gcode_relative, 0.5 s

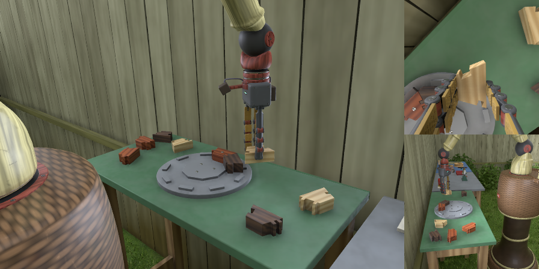R 632 -32 104, 0 0 -100, -64 -77 0, 46. Base. Camera -9 -478 416, 67 67 -33, 70 -72 -5

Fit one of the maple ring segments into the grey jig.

G91 G1 X-30.5 Y47.0 Z-7.4 A0.0 B-0.2 C41.7 S37.5
